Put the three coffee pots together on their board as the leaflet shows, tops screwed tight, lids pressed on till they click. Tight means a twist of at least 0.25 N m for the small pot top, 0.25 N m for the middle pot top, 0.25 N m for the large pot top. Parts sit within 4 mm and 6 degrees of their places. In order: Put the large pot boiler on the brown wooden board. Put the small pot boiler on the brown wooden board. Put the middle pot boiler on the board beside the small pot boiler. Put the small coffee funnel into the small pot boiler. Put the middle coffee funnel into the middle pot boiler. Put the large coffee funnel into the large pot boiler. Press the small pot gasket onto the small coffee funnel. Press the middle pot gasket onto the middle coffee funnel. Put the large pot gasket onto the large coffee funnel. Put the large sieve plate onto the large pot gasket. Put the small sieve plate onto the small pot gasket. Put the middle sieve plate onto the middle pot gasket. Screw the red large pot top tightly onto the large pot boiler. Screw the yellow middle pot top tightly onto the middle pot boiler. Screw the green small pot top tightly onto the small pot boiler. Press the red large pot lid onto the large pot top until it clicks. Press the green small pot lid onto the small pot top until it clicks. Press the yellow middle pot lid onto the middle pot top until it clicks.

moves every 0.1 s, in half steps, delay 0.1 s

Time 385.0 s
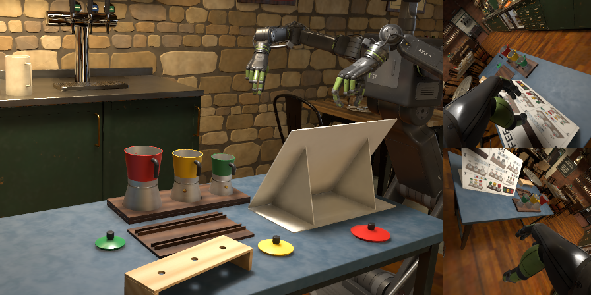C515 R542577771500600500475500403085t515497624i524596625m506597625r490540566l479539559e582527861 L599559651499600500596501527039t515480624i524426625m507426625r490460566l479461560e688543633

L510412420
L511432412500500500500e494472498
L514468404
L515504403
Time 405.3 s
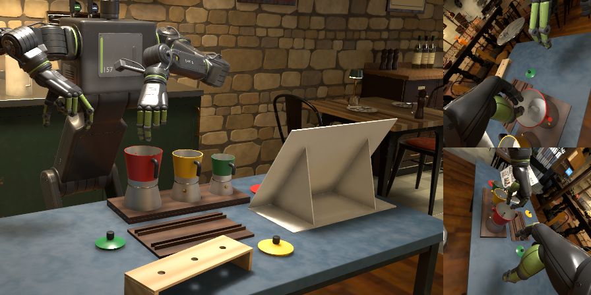C515 R409577586500600500600500499085t515497624i524596625m506597625r490540566l479539559e321532623 L456586604500600500501500600008t515464624i524442626m506442626r490460566l479461559e498552693

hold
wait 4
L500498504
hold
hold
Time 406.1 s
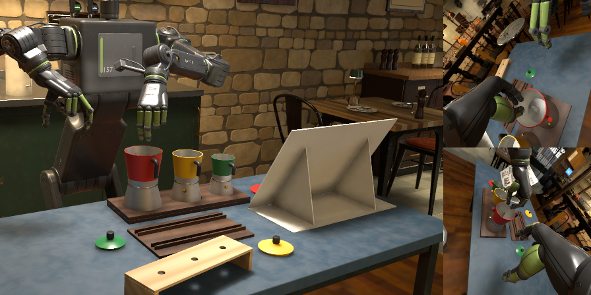C515 R409578586500600500600500499085t515497624i524596625m506597625r490540566l479539559e321533623 L456586604500600500501500600008t515464624i524442626m506442626r490460566l479461559e498552693

L513498511
L529498520t500506500i500495500m500494500
L553498534t500516500i500484500m500484500
L575496549
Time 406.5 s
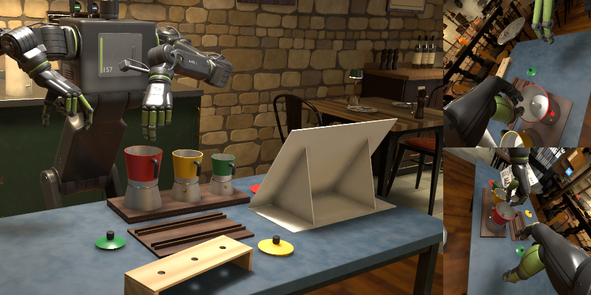C515 R409578586500600500600500499085t515497624i524596625m506597625r490540566l479539559e321533623 L460586607500600500501500600013t515467624i524439625m506439626r490460566l479461559e501552695

L594496561
L605498567e567504576
L610498569e563498581
L611498567
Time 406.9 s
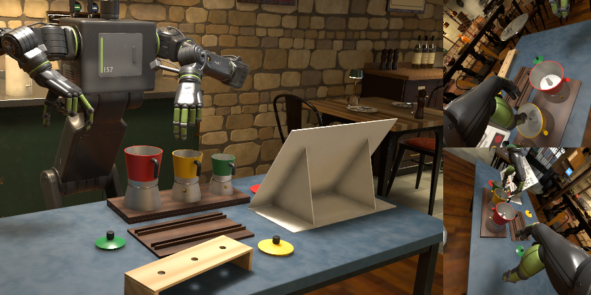C515 R409577586500600500600500499085t515497624i524596625m506597625r490540566l479539559e321533623 L481586619500600499501501600039t515480624i524426626m506426626r490460566l479461559e515554709

L609500567
L607504568
L604518564
L599536560
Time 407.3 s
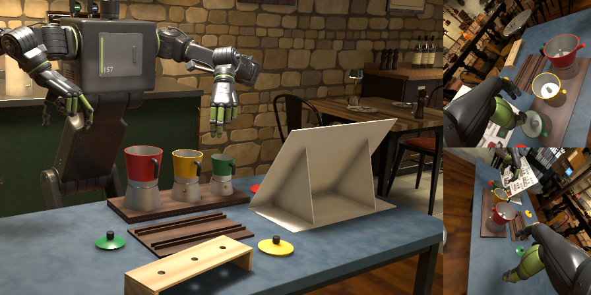C515 R409577586500600500600500499085t515497624i524596625m506597625r490540566l479539559e321532624 L508588635500600499501501600039t515480624i524426626m506426626r490460566l479461559e527556733

L593556558
L588570556
L587580553e504520555
L583582552499500502500e501518546
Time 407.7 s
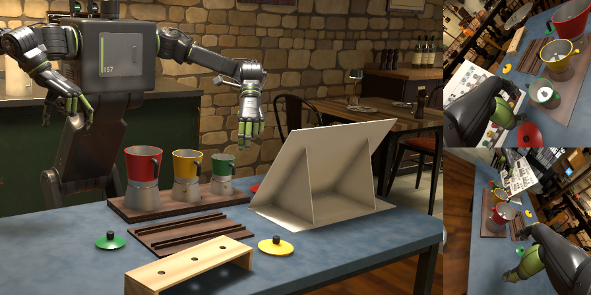C515 R409577586500600500600500499085t515497624i524596625m506597625r490540566l479539559e321533624 L525601645500600500501500600039t515480624i524426626m506426626r490460566l479461559e529560744

L581582551
L576578547500500500500
L562566539
L545554528
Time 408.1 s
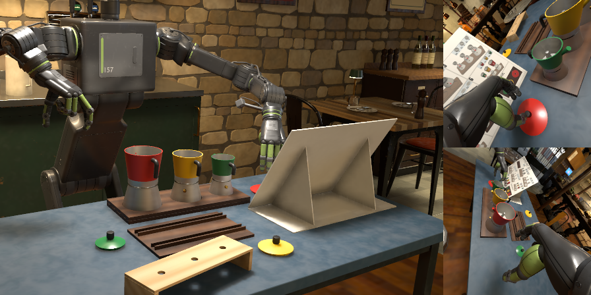C515 R409577586500600500600500499085t515497624i524596625m506597625r490540566l479539559e321533623 L543619656499600500501500600039t515480624i524426626m506426626r490460566l479461559e528564753

L524536516
L508518507
L501504503
hold
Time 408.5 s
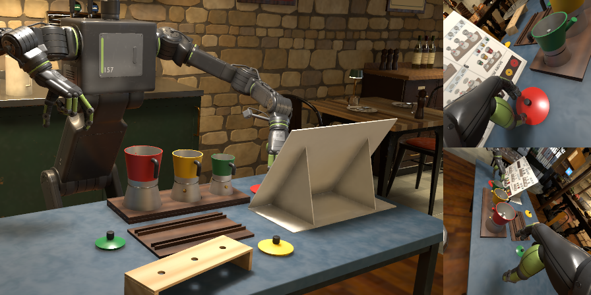C515 R409577586500600500600500499085t515497624i524596625m506597625r490540566l479539559e321533623 L548626658500600500501500600039t515480624i524426626m506426626r490460566l479461559e527567754

hold
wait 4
L497498501
hold
hold
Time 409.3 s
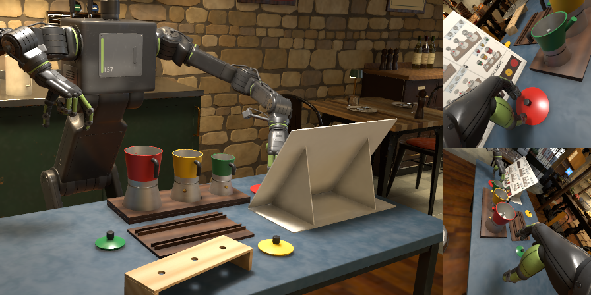C515 R409577586500600500600500499085t515497624i524596625m506597625r490540566l479539559e321533623 L548626658500600500501500600039t515480624i524426626m506426626r490460566l479461559e527567754

hold
L494502500
L490504498
L484510496
L484514496
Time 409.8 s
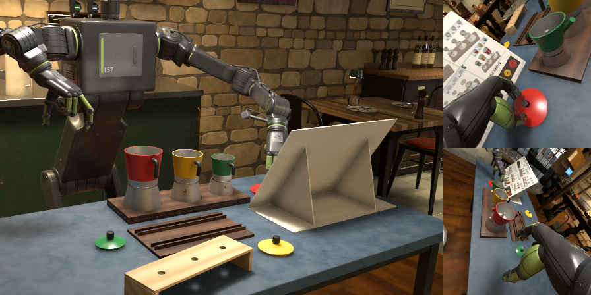C515 R409577586500600500600500499085t515497624i524596625m506597625r490540566l479539559e321533623 L546627658500600500501500600039t515480624i524426626m506426626r490460566l479461559e527568754

L488518497
L496516500
L499512502
L499508502t500493500i500506500m500506500
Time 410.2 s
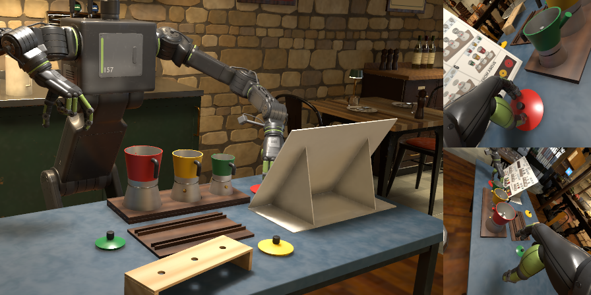C515 R409577586500600500600500499085t515497624i524596625m506597625r490540566l479539559e321533623 L544631657500600500501500600039t515480624i524426626m506426626r490460566l479461559e526569753

L499502502500502500500t500487500i500513500m500513500
Lt500487500
L499498502498502499500t500494500i500506500m500505500
Lt501495499i500503499m500503499r500500499
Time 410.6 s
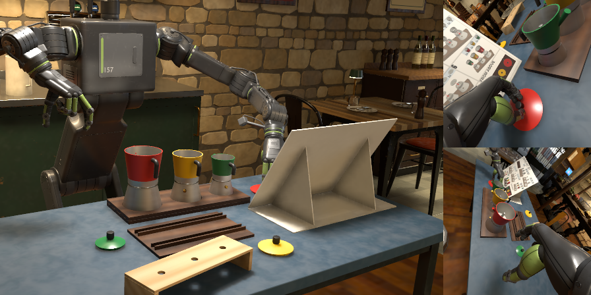C515 R409577586500600500600500499085t515497624i524596625m506597625r490540566l479539559e321533623 L544632657500600500502500600015t515468625i524438626m506438626r490460566l479461559e526570752

Lt501490497i499505498m500505498r500500497l500500498
Lt501486496i499507498m500508497l501500497
Lt500501500i500500501m500501500r500500501l500500501
L499496502500502500500t500496499i500502500m500503499r500500501l500500501
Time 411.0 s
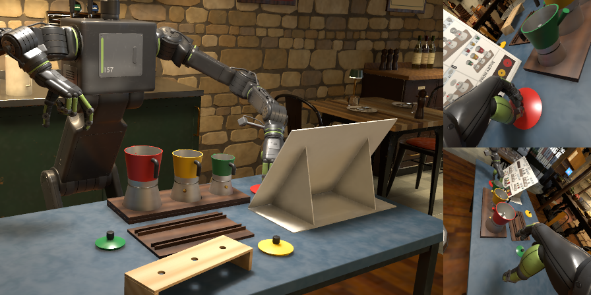C515 R409577586500600500600500499085t515497624i524596625m506597625r490540566l479539559e321533623 L544632657500600500502500600011t515465624i524440625m506439625r490460564l479461557e526570753

Lt501489496i499505498m500506497r500499498l500499499
L499494502t501485495i499507497m500507497r500500497
L499492502t501485495i499507498m500508497r500500497
L499484502i499507498r500500497l501499498
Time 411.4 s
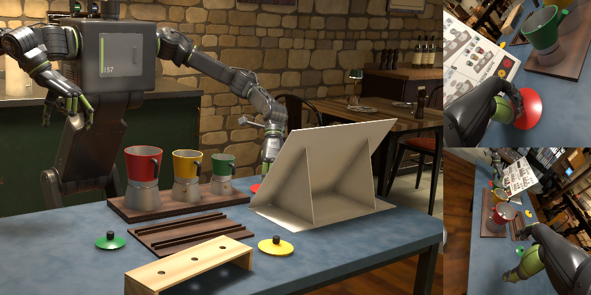C515 R409577586500600500600500499085t515497624i524596625m506597625r490540566l479539559e321533623 L544631657500600500503500600010t516465623i524440625m506440625r490460562l479460557e526570752

L499478502l501499498
L499476502r500500497l500500498
L501478503500498500500r500499497l500500498
L501482503
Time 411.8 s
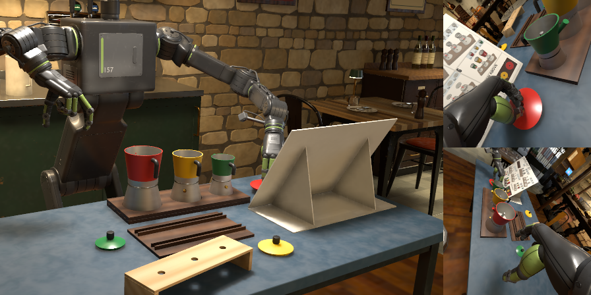C515 R409577586500600500600500499085t515497624i524596625m506597625r490540566l479539559e321533623 L544627657500600500503500600009t516465623i524440625m506440625r490460559l479460554e527568753

L499486502r500499498l500499498
hold
hold
Lr500499499l500499498
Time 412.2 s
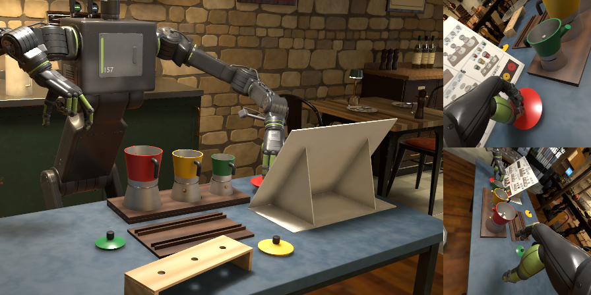C515 R409577586500600500600500499085t515497624i524596625m506597625r490540566l479539559e321533623 L544625657500600500502500600009t516465623i524440625m506440625r490458557l478458551e527568753

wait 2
L496486500
L489470496
L480444490e509476495
L470420484e512466492
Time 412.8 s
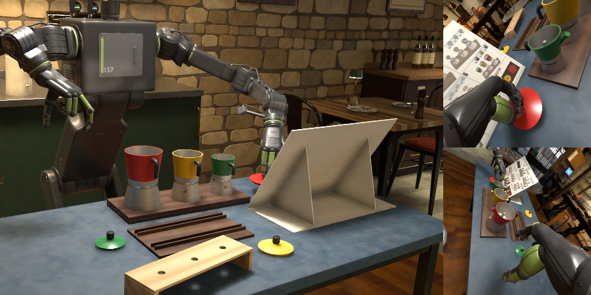C515 R409577586500600500600500499085t515497624i524596625m506597625r490540566l479539559e321533623 L542621656500600500502500600009t516465623i524440625m506440625r490458556l478458551e527567753

L462398481
L457390479
L454388475
L447396471
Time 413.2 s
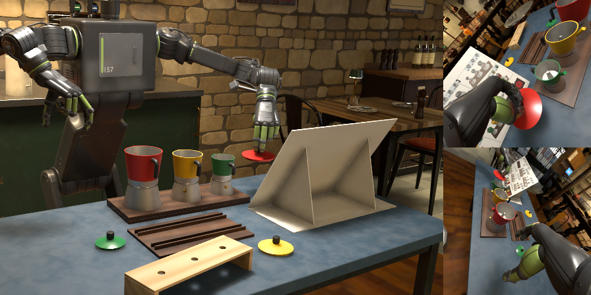C515 R409577586500600500600500499085t515497624i524596625m506597625r490540566l479539559e321533623 L533597650500600500502500600009t516465623i524441625m506440625r490458556l478458551e530557750

L436416462
L423442455502498501500
L409470447e489488435
L398488443500500500500e482492426
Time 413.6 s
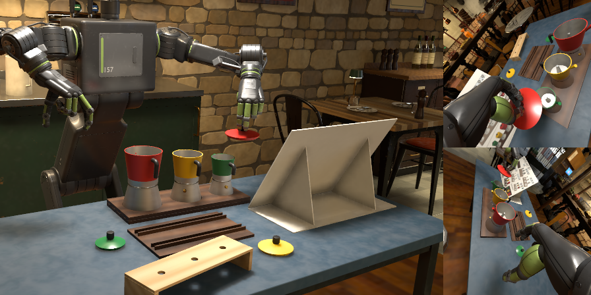C515 R409577586500600500600500499085t515497624i524596625m506597625r490540566l479539559e321533623 L516584640500600500501500600009t516465623i524441625m506440625r490458556l478458551e529553738

L395496439e475498421
L393496439
L391498438
L393498439
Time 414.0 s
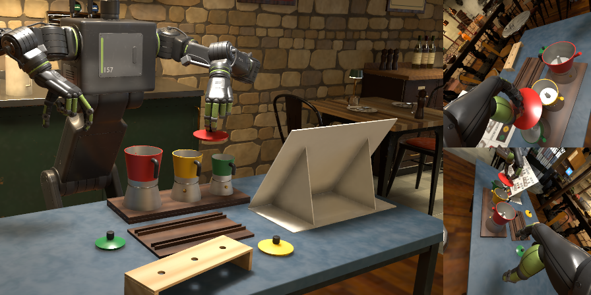C515 R409578586500600500600500499085t515497624i524596625m506597625r490540566l479539559e321533624 L493583626500600501502499600009t516465623i524441625m506440625r490458556l478458551e522552719

L393498439
L395496439498498499500
L396498442e434488422
L403502445
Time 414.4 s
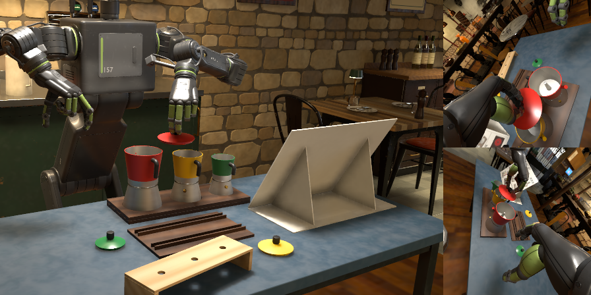C515 R409577586500600500600500499085t515497624i524596625m506597625r490540566l479539559e321532623 L469583612500600501501499600009t516465623i524441625m506440625r490458556l478458551e509551701

L422506457
L443508469
L469508486
L488508497
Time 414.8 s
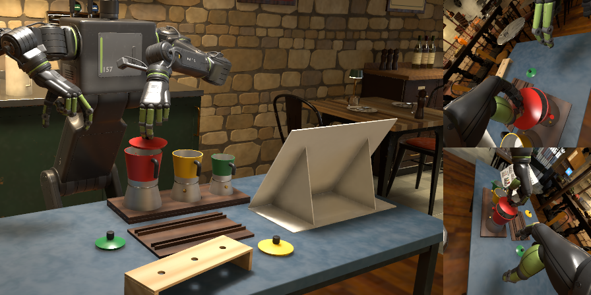C515 R409578586500600500600500499085t515497624i524596625m506597625r490540566l479539559e321532623 L456585604500600500501500600009t516465623i524441625m506440625r490458556l478458551e499551693

L499504502
hold
hold
hold
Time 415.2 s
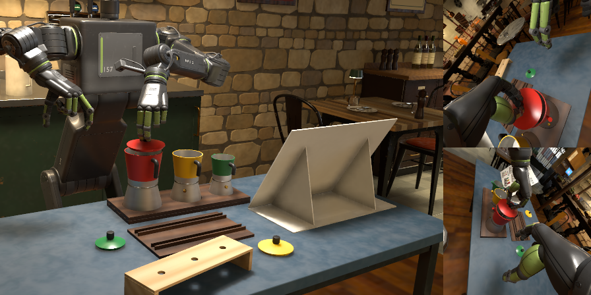C515 R409577586500600500600500499085t515497624i524596625m506597625r490540566l479539559e321532623 L456586604500600500501500600009t516465623i524441625m506440625r490458556l478458551e498551693

hold
hold
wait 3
L502498505
hold
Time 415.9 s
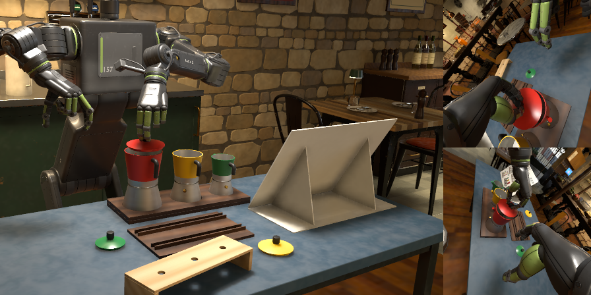C515 R409578586500600500600500499085t515497624i524596625m506597625r490540566l479539559e321532623 L456586604500600500501500600009t516465623i524441625m506440625r490458556l478458551e498551693

hold
hold
L499498504498500499500t501488496r499499499
L496502505
L496506505496500500500t501489497m499507497
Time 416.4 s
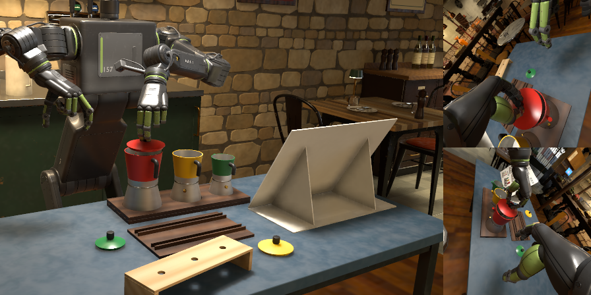C515 R409578586500600500600500499085t515497624i524596625m506597625r490540566l479539559e321532623 L456586604500600499501501600009t516465623i524441625m506440625r490457556l478458550e498552693

L494510504493500502500
L496512505496500500500
L499512504
L499512504
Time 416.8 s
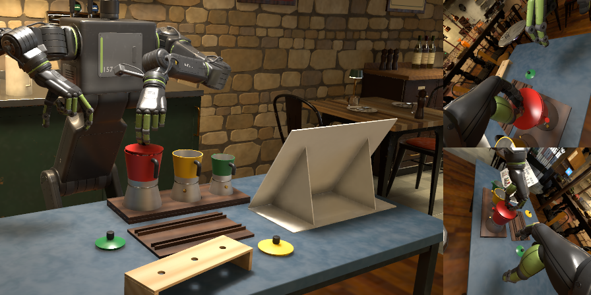C515 R409577586500600500600500499085t515497624i524596625m506597625r490540566l479539559e321532623 L455589604500600496501504600009t516465624i524441625m506440625r489457556l478458550e499554694

L500514504
L502516505
L502520505
hold
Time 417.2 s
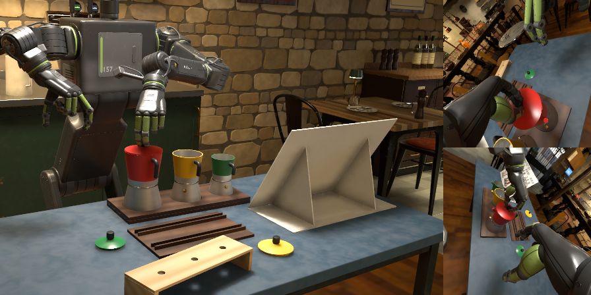C515 R409577586500600500600500499085t515497624i524596625m506597625r490540566l479539559e321532623 L454590604500600495501505600009t516465624i524441625m505441624r489457556l478458550e499555694

hold
L502508505
L502500505t500489496m500505498
L502498505
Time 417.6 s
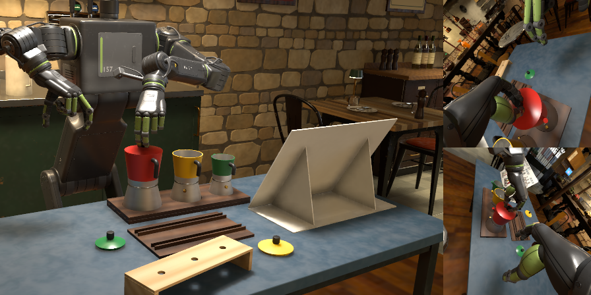C515 R409578586500600500600500499085t515497624i524596625m506597625r490540566l479539559e322532623 L454591604500600496501504600009t516465624i524441625m505441624r489457556l478458550e499555694

L502496505
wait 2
L500496504
hold
Lt499491497i499505498m500504498
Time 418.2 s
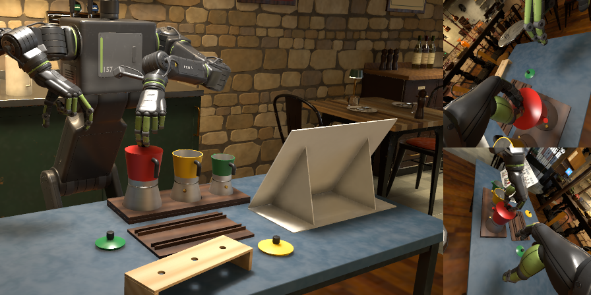C515 R409578586500600500600500499085t515497624i524596625m506597625r490540566l479539559e321532623 L454590604500600496501504600009t516465624i524441625m505440625r489457556l478458550e499555694

Lt499494498i499503499m501503499
Lt498496499m501502500
L500494504t498498500i499502500r500500501l501501501
L501492503m500502500r500501502l501501502
L501490503t499498499i500501499m500501499r500501503l501501503
L500490504t500498499i500501499m500501499r500501503
L500490504t500499499r500501503l500501503
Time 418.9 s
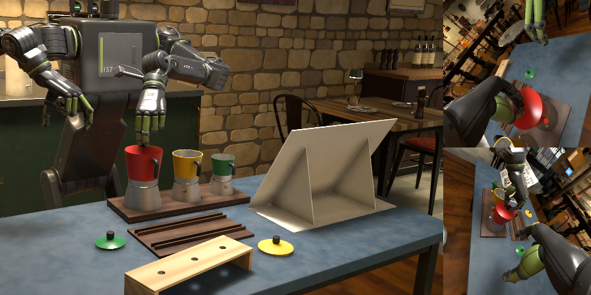C515 R409578586500600500600500499085t515497624i524596625m506597625r490540566l479539559e321532623 L454590604500600497501503600012t515466624i524440625m506439625r490458558l479459553e499554694

Lm500501500
Lr500501502
Ll501500501
Lr500500502l501500501
Ll501500501
hold
Ll500500501
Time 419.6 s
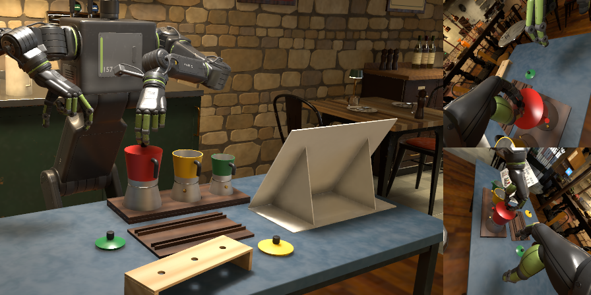C515 R409578586500600500600500499085t515497624i524596625m506597625r490540566l479539559e321532623 L455589604500600496501504600012t515466624i524439625m506439626r490459563l478460557e499554694

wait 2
L500494504t501500500i500501500
Lt500501500i500501500m500501500
L499492504t500502500i500498500m500498500
L499490504t500504500i500496500m500495500
L500490504t500511500i500489499m500487499r500500501
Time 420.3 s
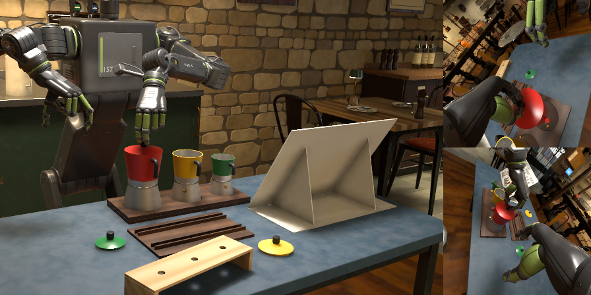C515 R409578586500600500600500499085t515497624i524596625m506597625r490540566l479539559e321532623 L454588605500600496501504600014t515467624i524438625m506439626r490459563l478460557e499554694

L501492503t500511501i500489500m500487500r500500502l500500501
L501496503t500509501m500492500l500500502
Lt500505500r500500502
Li499499500
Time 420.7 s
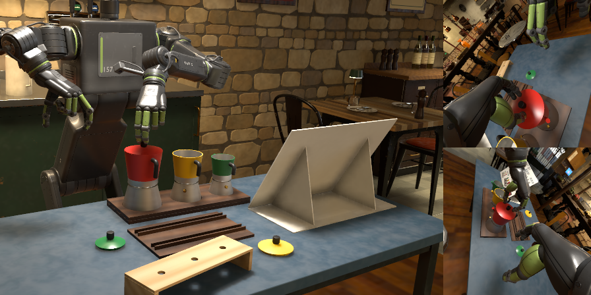C515 R409577586500600500600500499085t515497624i524596625m506597625r490540566l479539559e321532623 L454587605500600496501504600037t515478624i524427625m506426625r490459564l478460558e499553694

Lr500501501
R501498503 Ll501501501
R506506496500504500500 L503492508
R515516489500510500500t500505500i500494500m501494500 L510484513e512488507
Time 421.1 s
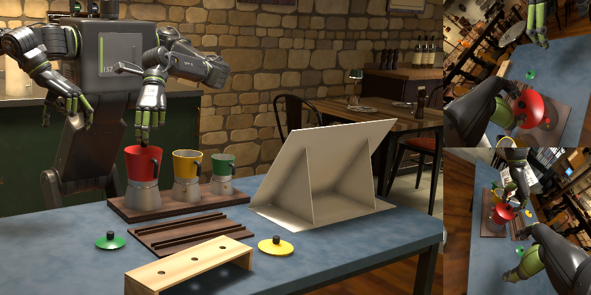C515 R409578585500600500600500498085t515497624i524596625m506597625r490540566l479539559e322532623 L455587605500600496501504600039t515480624i523426625m506426625r490460566l479461560e499553694

R530532473500520500500t500511500i500488500m501488500 L526474527500502500500
R542548459500528500500t500511500m500488500 L544466545500504500500
R553560448498536499500t500511500i500489500m500488500 L565464564500504500500
R560568440498542499500t500510500i500489500m500488500 L578466580502504501500
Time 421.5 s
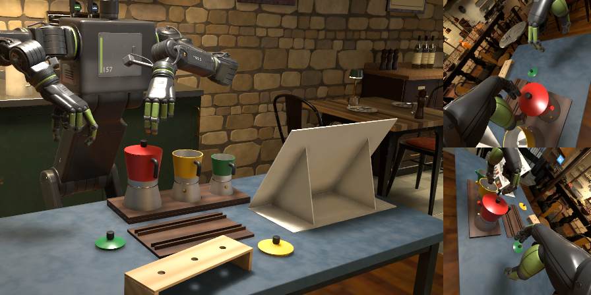C515 R416587578500600501598500482064t515507625i524585625m506586625r490540566l479539559e327532620 L462582612500600496503504600039t515480624i523426625m506426625r490460566l479461560e505551698

R562572436498542499500t500510500i500490500m500493500 L584476587502506501500
R562574436498542499500t500508500i500495500m500495500e585506465 L585486589502508501500e563498587
R562574436498544499500t500503500i500497500m500497500 L586494592502506501500e558500598
R560570435498544499500t500503500i500499500 L588496593502506501500e549502601
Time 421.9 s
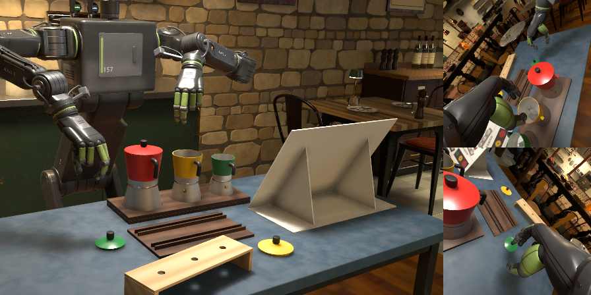C515 R429603564500600501588501452043t515518625i524575626m506576625r490540566l479539559e343534612 L480577630500600497507503600039t515480624i523426625m506426625r490460566l479461560e520551716

R558570439498542499500t500504499i500496499m500497499 L588500593504506500500e541500604
R555568442496538499500t500500499i500499500m500499500 L589498591504506501500
R544560453496532499500t500501500i500501500 L589498591502508501500
R532548467497524501500t500499500i500502500 L588498593502508501500
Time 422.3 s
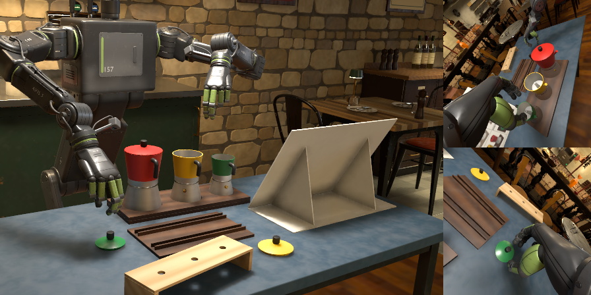C515 R443621549500600501568501427039t515520624i524573625m506574625r490540566l479539559e369542608 L503577652500600498512502599039t515480624i523426625m506426625r490460566l479461560e531551746

R517530483497514501500i500501500 L586498592502506501500
R506514496 L583498589503506499500
R498504499 L576498579503506499500
L565498569502504501500
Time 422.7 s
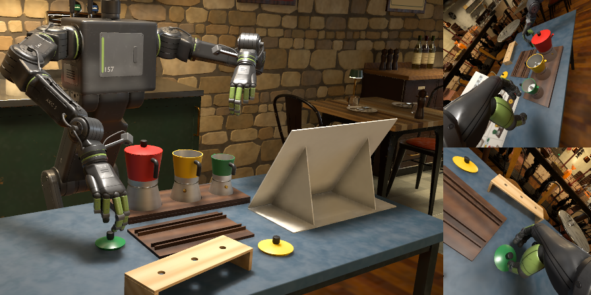C515 R445625547499600500564501423039t515520624i524574625m506574625r490540566l479539559e374545608 L519577668500600499516501599039t515480624i523426625m506426625r490460566l479461560e532550763

L547498549502502501500
L528498528502502501500
L512498513
hold
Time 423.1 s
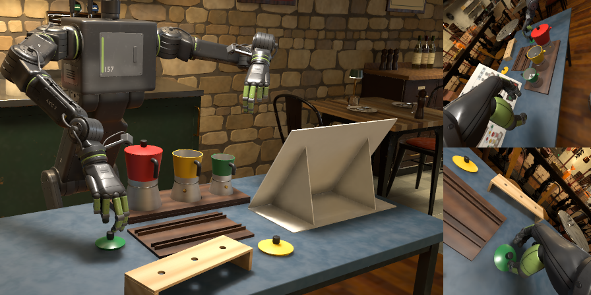C515 R445625547499600500564500423039t515520624i524574625m506574625r490540566l479539559e375545608 L529577678499600500518500598039t515480624i523426625m506426625r490460566l479461560e530548774

L497498501
hold
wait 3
L496498499
hold
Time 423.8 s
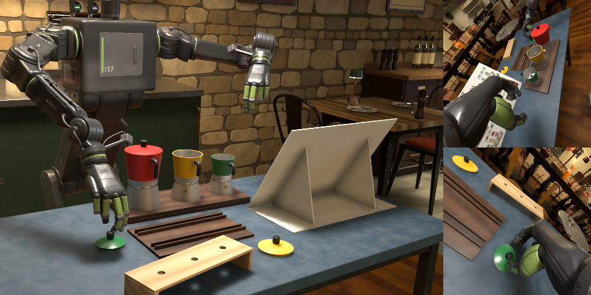C515 R445625547499600500564500423039t515520624i524574625m506574625r490540566l479539559e375545608 L529577678499600500518500598039t515480624i523426625m506426625r490460566l479461560e530548774

hold
L497498501
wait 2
R497500503
R496504505501500498500
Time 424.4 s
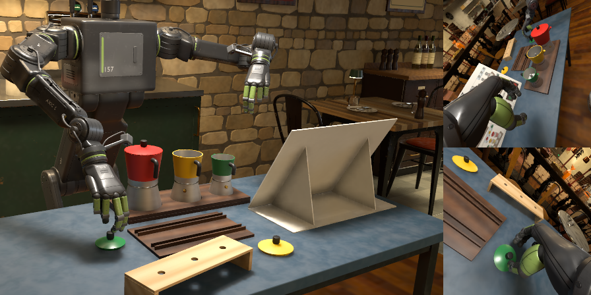C515 R445626547499600500564500423039t515520624i524574625m506574625r490540566l479539559e375545608 L528577677499600500518500598039t515480624i523426625m506426625r490460566l479461560e530548774

R494510504
R494514504
R496518505
R499520504
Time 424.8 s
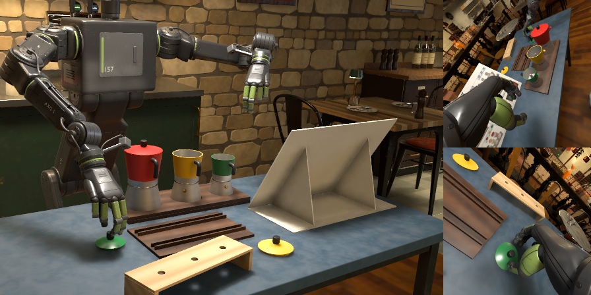C515 R444628547500600500564500423039t515520624i524574625m506574625r490540566l479539559e374547608 L528577677499600500518500598039t515480624i523426625m506426625r490460566l479461560e530548774

R499514502
R499508502t500505500i500494500m500494500
R499502504500502500500t500511500i500488500m500488500
R499500504500504500500t500511500i500488500m500488500
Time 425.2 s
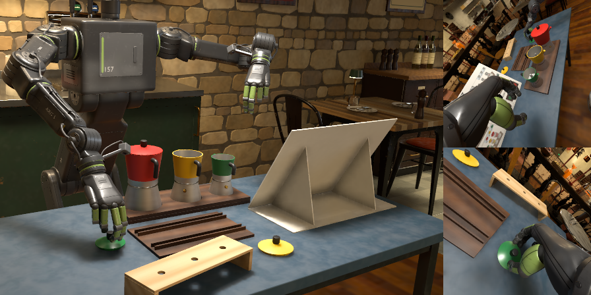C515 R444632547500600500563500423030t515524624i524569625m506568625r490540566l479539559e375549609 L528578677499600500518500598039t515480624i523426625m506426625r490460566l479461560e530548774

Rt500510500i500489500
R499498504498502499500t500503500i500494500m500494500
Rt500502500m500497500
R497496501t500499500m500499500
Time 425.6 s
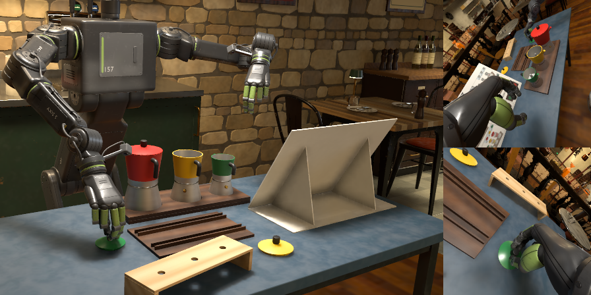C515 R444632547500600500562500421013t515531624i524559626m506560626r490540566l479539559e375549609 L528577677499600500518500598039t515480624i523426625m506426625r490460566l479461560e530548774

Rt501506498i499496498m500498498r500500499
Rt501513496i499493498m499495497r500500497l500500498
Rt502517494i498492497m499493496l501500497
R499490504t501515495m499494497r500500497
